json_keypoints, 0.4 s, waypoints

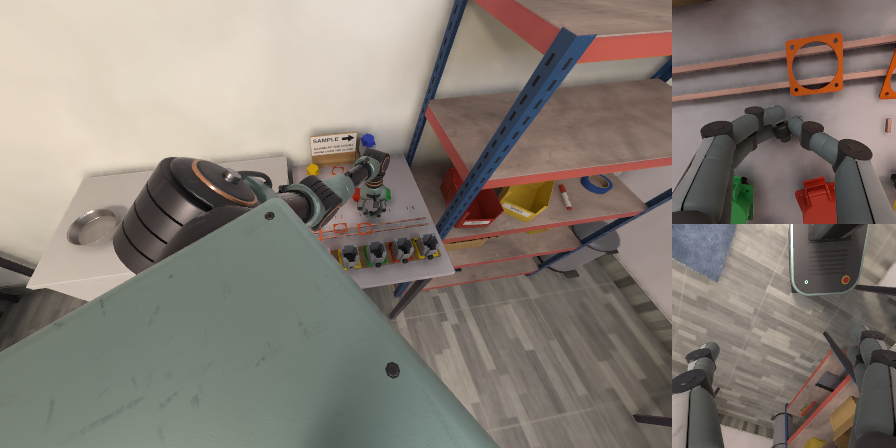R 182 -255 99, 0 0 -100, 0 100 0, 126, tips 0 -75 146, 12 74 147, -12 74 147. L 538 391 24, -6 -16 -99, -77 64 -6, 7, tips 0 13 144, 12 -7 143, -12 -16 147. Base. Head 51 57. Camera 96 55 795, 34 42 -84, 78 -63 0
{"right": {"points": [181.2, -254.5, 219.2, 181.7, -327.8, 99.4, 181.7, -181.7, 99.0], "thumb": [0.0, -74.9, 145.6], "index": [11.5, 73.6, 146.7], "middle": [-11.5, 73.6, 146.7]}, "left": {"points": [545.5, 410.1, 141.9, 528.0, 399.5, 22.9, 548.9, 382.0, 24.5], "thumb": [0.0, 12.6, 144.2], "index": [11.5, -7.1, 143.3], "middle": [-11.5, -16.5, 147.0]}, "base": [0.0, 0.0, 0.000], "head": [0.894, 1.000]}

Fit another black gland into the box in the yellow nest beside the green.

{"right": {"points": [180.8, -254.6, 219.3, 181.6, -327.8, 99.4, 181.5, -181.7, 99.2]}, "left": {"points": [520.8, 391.7, 169.9, 505.7, 379.3, 51.1, 520.7, 366.1, 52.3], "thumb": [0.0, 3.5, 141.1], "index": [11.5, -5.8, 142.8], "middle": [-11.5, -2.5, 142.0]}, "base": [0.1, 0.2, 0.000], "head": [0.892, 1.000]}
